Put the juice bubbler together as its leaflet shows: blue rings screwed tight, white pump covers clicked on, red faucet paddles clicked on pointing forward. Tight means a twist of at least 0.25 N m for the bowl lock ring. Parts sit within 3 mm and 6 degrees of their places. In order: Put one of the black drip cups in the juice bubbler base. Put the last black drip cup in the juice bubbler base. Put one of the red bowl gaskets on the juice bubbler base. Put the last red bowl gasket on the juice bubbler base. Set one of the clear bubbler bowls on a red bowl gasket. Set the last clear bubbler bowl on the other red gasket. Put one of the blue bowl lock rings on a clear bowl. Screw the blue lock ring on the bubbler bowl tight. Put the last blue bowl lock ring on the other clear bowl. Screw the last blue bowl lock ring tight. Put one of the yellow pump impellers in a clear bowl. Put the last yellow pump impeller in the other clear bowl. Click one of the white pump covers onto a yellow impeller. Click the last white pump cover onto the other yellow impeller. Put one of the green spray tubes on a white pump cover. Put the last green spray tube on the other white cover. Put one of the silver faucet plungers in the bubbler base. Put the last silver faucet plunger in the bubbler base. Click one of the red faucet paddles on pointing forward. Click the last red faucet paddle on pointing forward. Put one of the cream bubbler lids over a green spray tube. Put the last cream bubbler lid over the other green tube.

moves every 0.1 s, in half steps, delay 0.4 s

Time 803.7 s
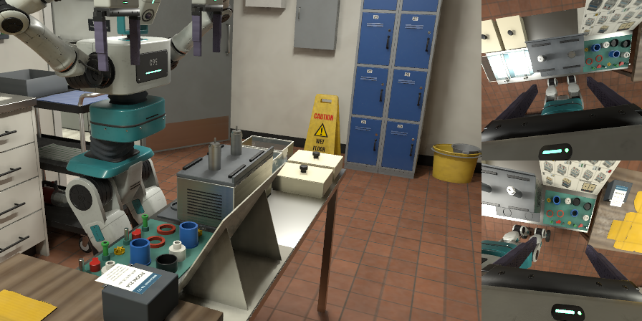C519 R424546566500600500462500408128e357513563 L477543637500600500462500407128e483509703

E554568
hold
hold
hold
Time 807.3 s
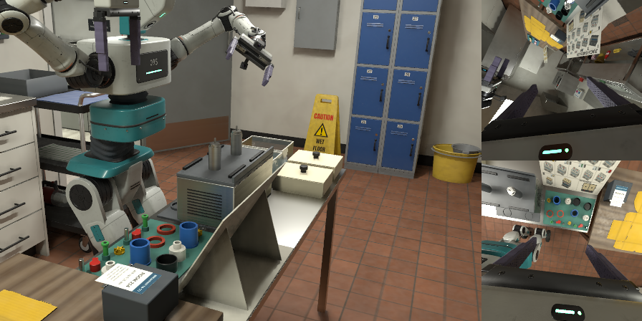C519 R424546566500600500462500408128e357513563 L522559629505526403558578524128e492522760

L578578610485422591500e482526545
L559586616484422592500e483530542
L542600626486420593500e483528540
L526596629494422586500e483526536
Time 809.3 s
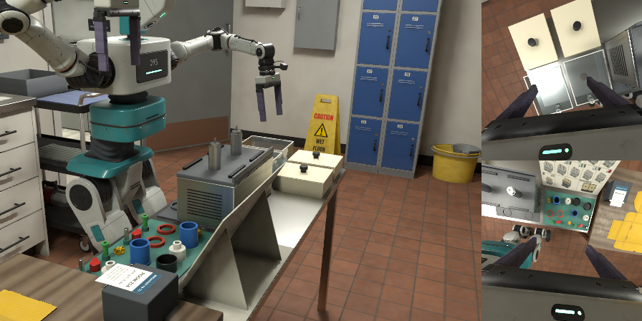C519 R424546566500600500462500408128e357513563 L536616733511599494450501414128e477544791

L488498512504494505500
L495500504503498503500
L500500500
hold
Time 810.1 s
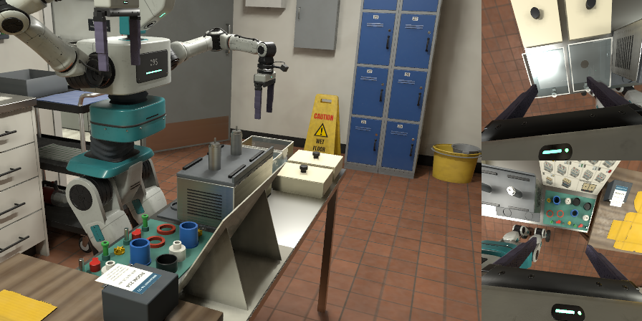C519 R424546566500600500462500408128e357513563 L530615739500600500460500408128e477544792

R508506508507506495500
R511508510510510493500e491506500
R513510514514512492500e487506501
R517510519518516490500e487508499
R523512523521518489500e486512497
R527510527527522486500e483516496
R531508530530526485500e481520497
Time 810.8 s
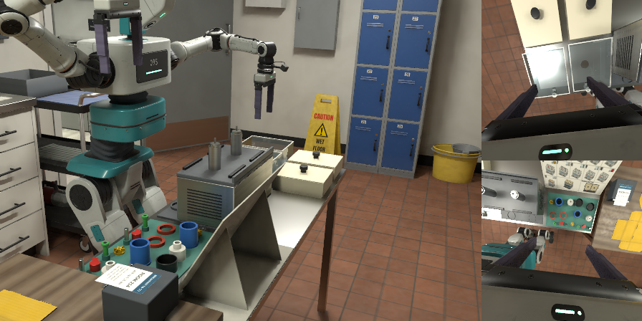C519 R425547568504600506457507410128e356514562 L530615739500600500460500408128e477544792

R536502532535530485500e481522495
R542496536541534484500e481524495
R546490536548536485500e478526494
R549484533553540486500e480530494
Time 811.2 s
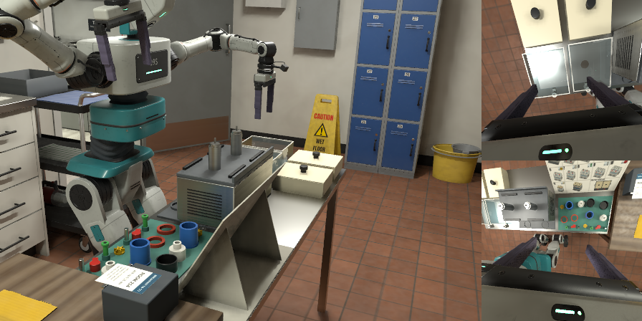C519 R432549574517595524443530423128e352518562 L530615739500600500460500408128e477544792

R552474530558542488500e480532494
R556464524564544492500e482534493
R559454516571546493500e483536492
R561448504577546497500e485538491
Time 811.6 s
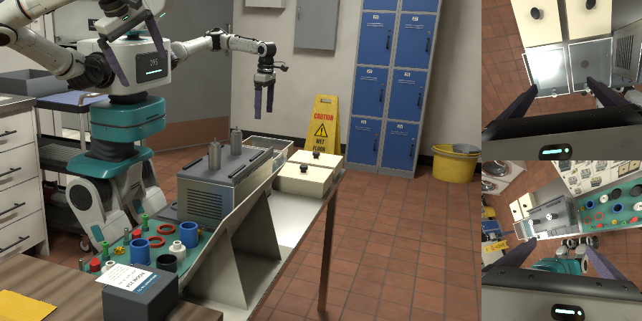C519 R442547582537579548431558457128e348523561 L530615739500600500460500408128e477544792

R561442489583544501500
R560442472589544505500
R561446454595544509500e491546489
R561456439601540512500e496548486
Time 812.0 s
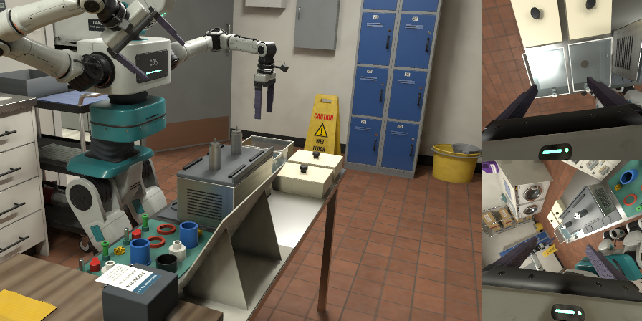C519 R455538585561546565429568518128e344531559 L530615739500600500460500408128e477544792

R559470424606536517500e503540488
R558490409607534521500e501542488
R558514403611532524500e508538488
R556542403612530527500e508538488
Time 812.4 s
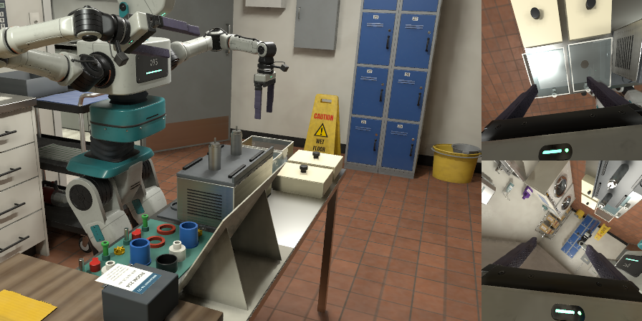C519 R466527578578508562440535572128e343540556 L530615739500600500460500408128e477544792

R555572406614528531500e512536488 Le499506503
R554596418613526534500e516532486
R548628431613524538500e520532485
R540642452611524539500e520524487
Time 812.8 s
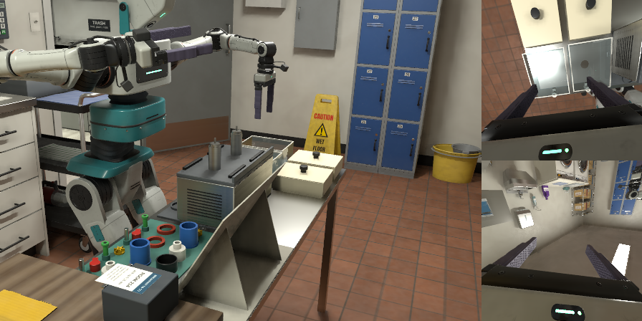C519 R481529555594481530465446576128e345549553 L530615739500600500460500408128e477544792

R528648470612524541500e522520486
R520640487615524539500e525518487
R514618492611526534500e527514488
R509608490600530535500
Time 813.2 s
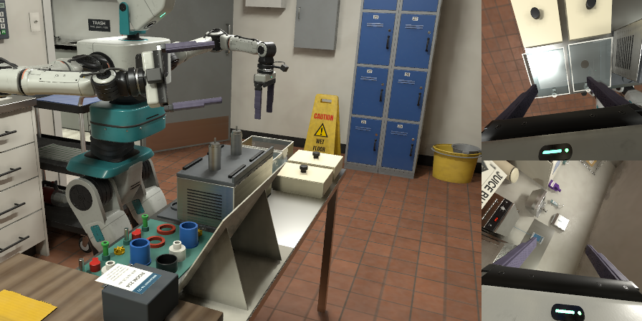C519 R490551541600493503492402518128e350555551 L530615739500600500460500408128e477545792

R501610487586532541500
R489612485569534548500e539502485
R477606486555534550500
R464592487546532550500
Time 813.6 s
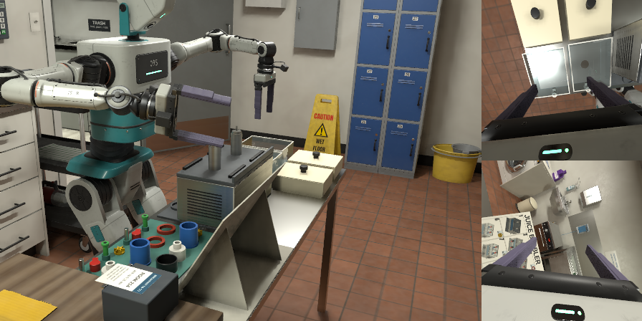C519 R495580538596525492514424437128e356558548 L530615739500600500460500408128e477545792

R453580492539530550500
R445562498532530549500
R439548500529530546500
R437534501524530544500
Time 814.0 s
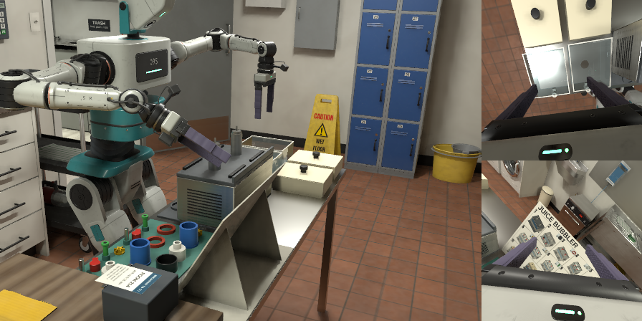C519 R490606535575566491511475404128e365560545 L530615739500600500460500408128e477544792

R437522501520528541500
R436512499515526539500e524404500 Le499500498
R438504499511522535500e523392503
R423496488511528539500e518400505
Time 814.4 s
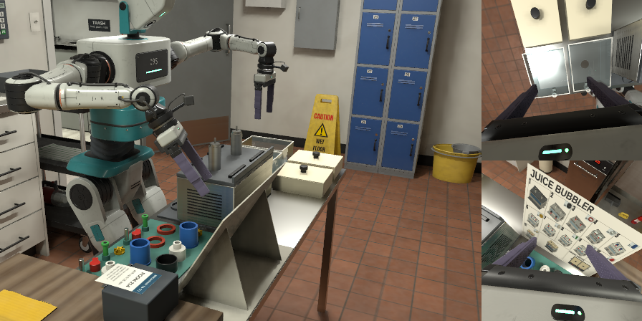C519 R479616535550587495495497400128e371561544 L530615739500600500460500408128e477544792

R405488478510534544500e512414508
R408480475508534542500e512432508
R429480483504526533500e511458506
R460488493503514521500e510482502
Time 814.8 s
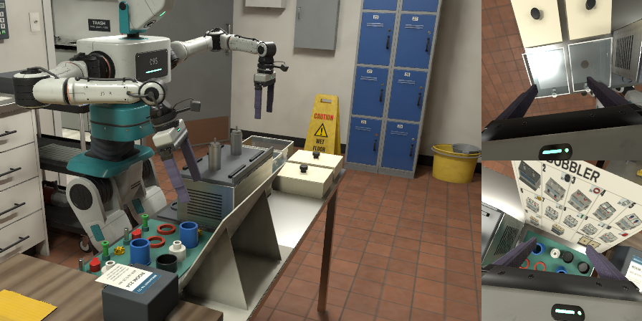C519 R471620537531595499484504401128e376553543 L530615739500600500460500408128e477545792

R474494496502508514500e507490501
R482494499500506511500e507490501
R489496500e503494501
hold
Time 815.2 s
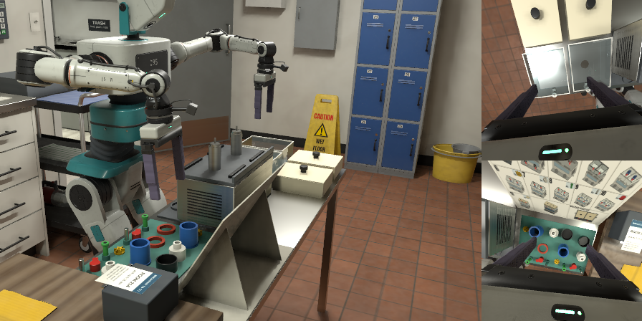C519 R455616534505600500463502407128e378543544 L530615739500600500460500408128e477545792

hold
hold
R496520486499500498460e492520497
R489544470498500496460e482538495
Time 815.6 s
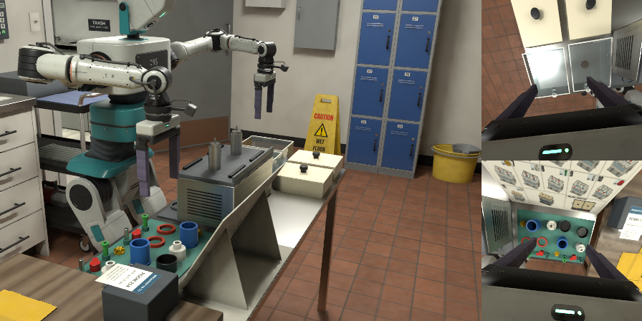C519 R452615533500600500460500408128e378542545 L530615739500600500460500408128e477545792

R482568453497500493460e472550495
R479584442495500489500e464550498
R476594436494500485464
R478594435494500485500
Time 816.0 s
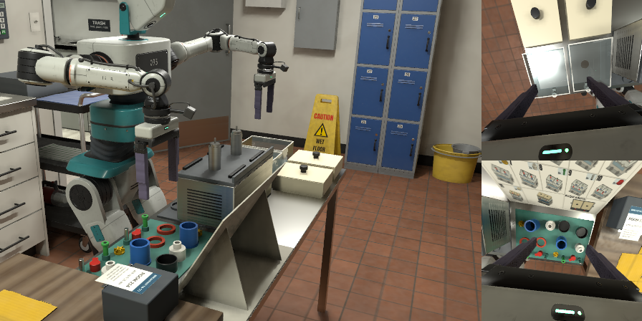C519 R451622529502600499460500408122e377546544 L530615739500600500460500408128e477545792

R478588440494500485500
R481578447494500487500
R487560464496500491500
R494542481
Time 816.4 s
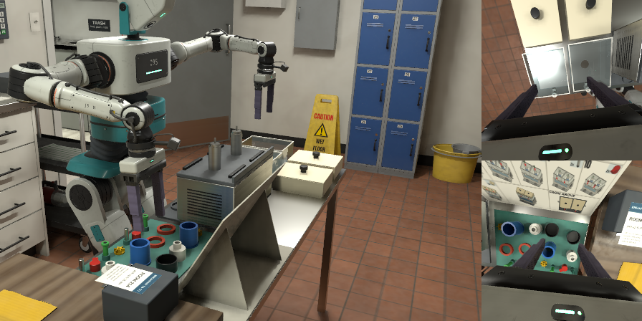C519 R446642515511599496460500408075e371555544 L530615739500600500460500408128e477545792

R499522494497500497500
R501510497
hold
hold
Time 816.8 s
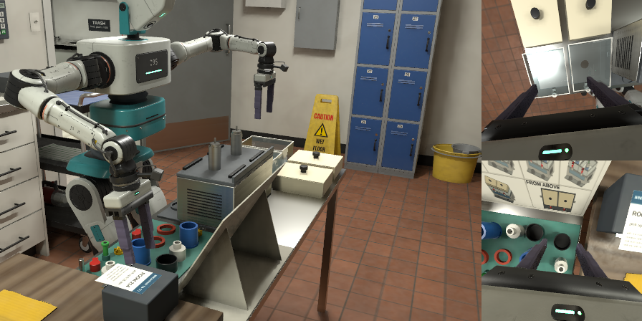C519 R444653509517598494461501408075e370558544 L530615739500600500460500408128e477545792

hold
R498516501
R498536501
R500552500
R501556502
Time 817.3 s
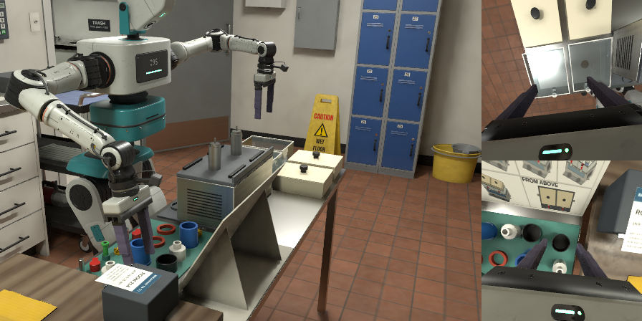C519 R444655508517598492461500408075e370558544 L530615739500600500460500408128e477545792

R498544501
R498526501
R500514500
R500508500
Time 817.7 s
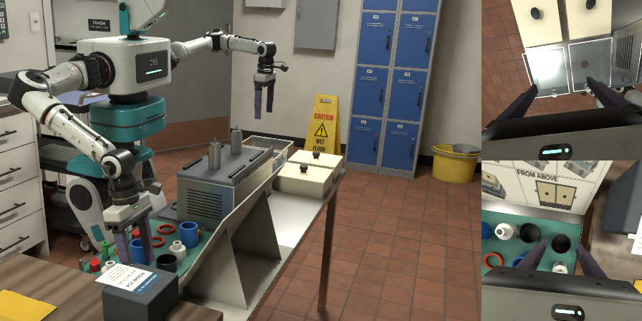C519 R443665508517598493460500408075e375560543 L530615739500600500460500408128e477545792

hold
hold
R500498500500500500465
hold
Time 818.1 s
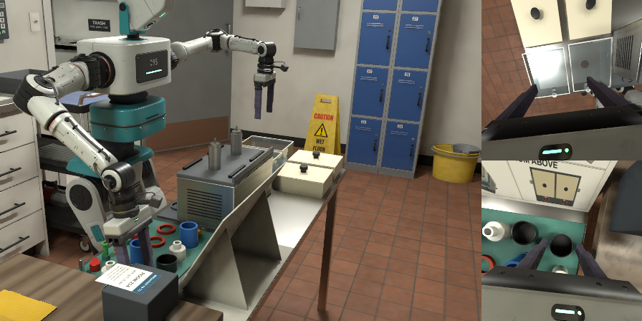C519 R443669509517598492461500408075e376561543 L530615739500600500460500408128e477545792

R502500499
hold
hold
hold
hold
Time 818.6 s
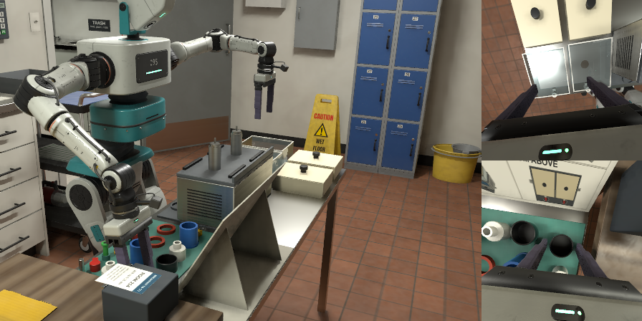C519 R443669508517598492461500408055e376561543 L530615739500600500460500408128e477545792

hold
R499474503
R500444509
R497422534
R499416562
R498432590
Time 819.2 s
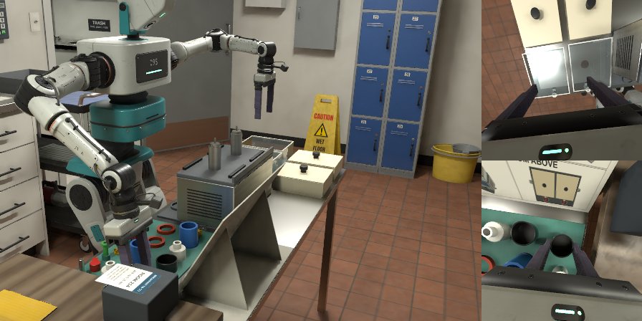C519 R443667509517598492460500408055e375561543 L530615739500600500460500408128e477545792

R496456611503500501500
R495478622
R494492627
R495504629
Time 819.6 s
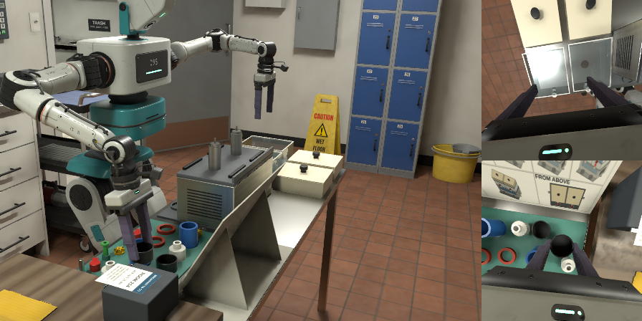C519 R443650521518598492460499408055e363559546 L530615739500600500460500408128e477545792

R495512629
R496516626
R496516626
R497516628e571498482
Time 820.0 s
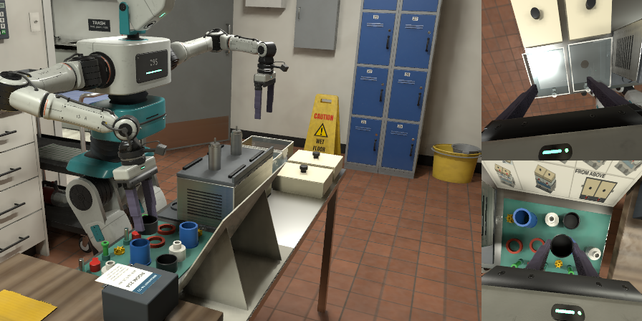C519 R442648552517598492460499408055e358560547 L530615739500600500460500408128e477545792

R499516627e598496484
R508514623
R515514624
R526512624
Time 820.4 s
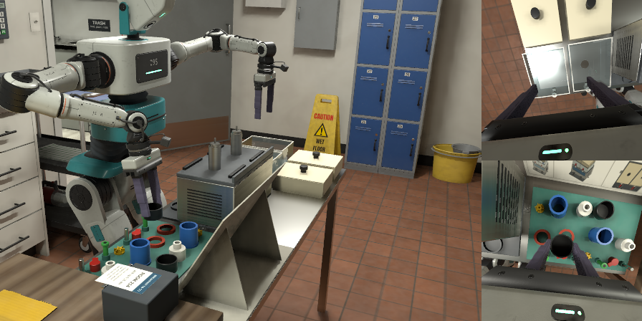C519 R441651580517598492460500408055e369560544 L530615739500600500460500408128e477545792

R533512621e666532545
R541510619e660530566
R549508616
R549508616
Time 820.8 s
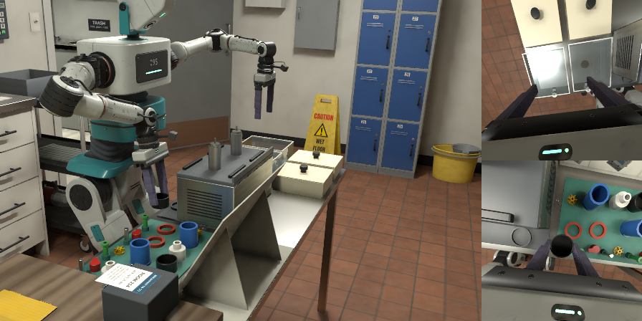C519 R444654603517598492460500408055e401563545 L530615739500600501460500408128e477545792

R549510616e605534600
R551508617e590530605
R553508616e573528608
R551506613e559522605
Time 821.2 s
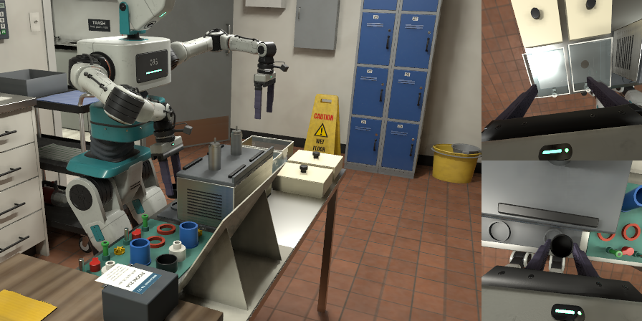C519 R454656629517598492460500408055e433571563 L530615739500600501460500408128e477545792

R550506605e546516600
R541510585
R530518559
R518526531
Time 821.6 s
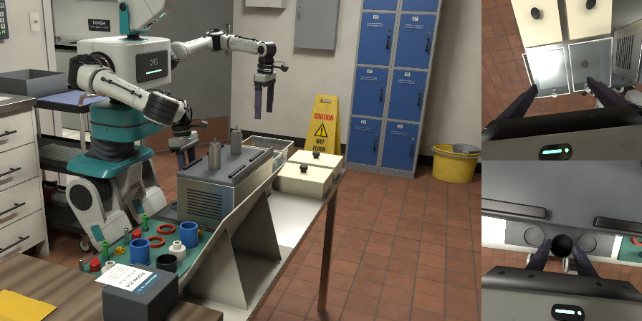C519 R466658658517598492460499408055e450576587 L530615739500600501460500408128e477545792

R508528509
R502520499
R499510498
R499504498
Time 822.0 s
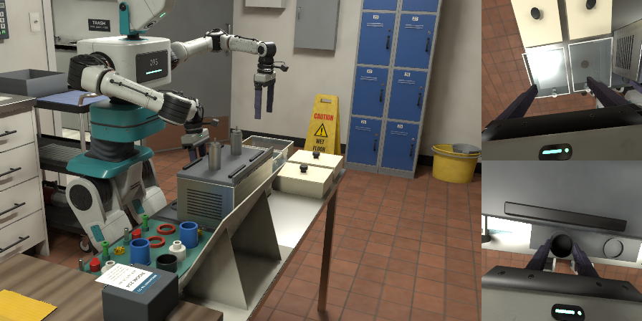C519 R472663669517598493460500408055e455580601 L530615739500600500460500408128e477545792

hold
hold
hold
hold
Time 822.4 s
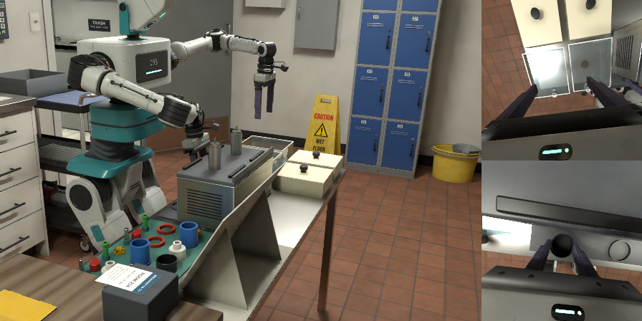C519 R472665669517598493460500408055e454582601 L530615739500600500460500408128e477545792

R502502499501500502500
R504506498503500507500
R502508499505500511500
R502508499504500509500
R500508500
R500506500
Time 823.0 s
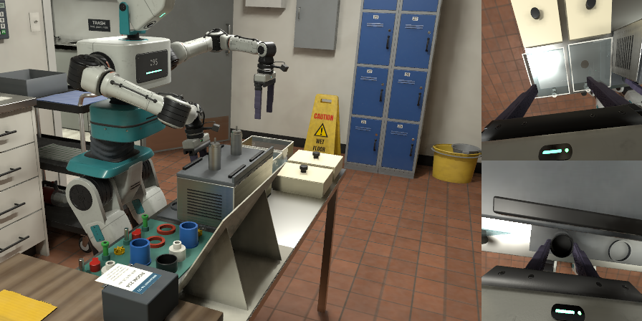C519 R472666669514599494460500408055e454582600 L530615739500600500460500408128e477545792

R500504500
R502504499
R502506499498500496500
R498508501496500491500
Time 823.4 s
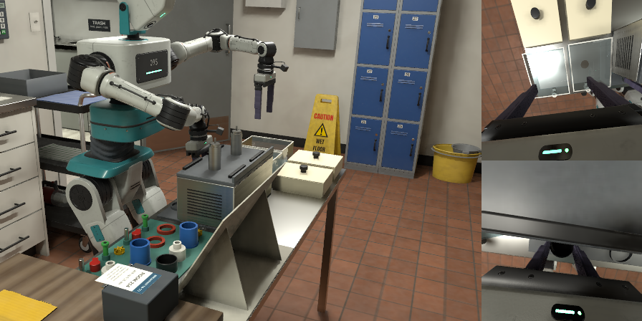C519 R472667669511599496460500408055e453583599 L530615739500600500460500408128e477545792

R498506501496500491500
R498504501
hold
hold
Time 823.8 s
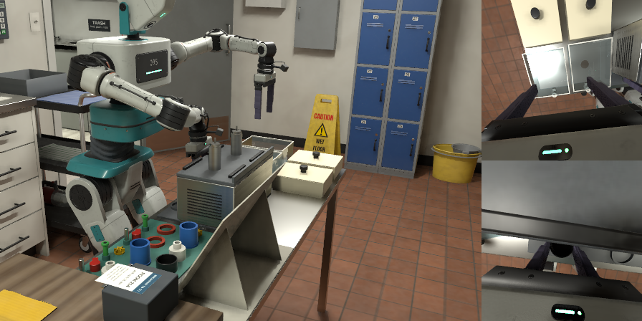C519 R473668668514599494460500408055e453584600 L530615739500600500460500408128e477545792

R500500500500500500500
hold
hold
hold
R500500500500500500514
R500502500
R498502501501500502500
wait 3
